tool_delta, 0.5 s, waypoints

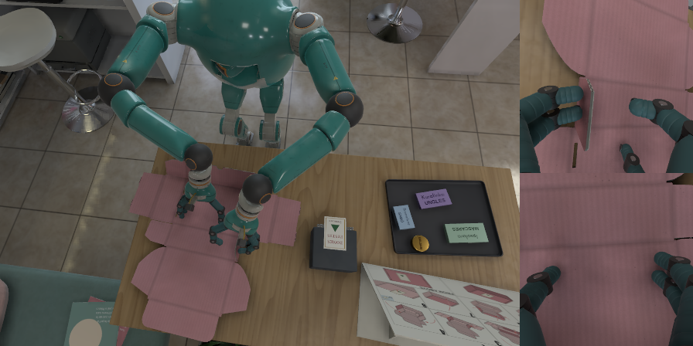R -228 870 201, -15 88 -46, -97 -5 22, 105, tips 0 -62 145, 12 61 147, -12 61 147. L -131 831 103, -38 79 -47, -92 -33 19, 46, tips 0 32 130, 12 -31 131, -12 -32 130. Base. Camera 891, -5 93 37, 100 5 0

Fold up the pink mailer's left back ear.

R493499513497498497501t500499501i500500500m500497501 L483532529493502495499t500500501i500501500m500503500 B500500500
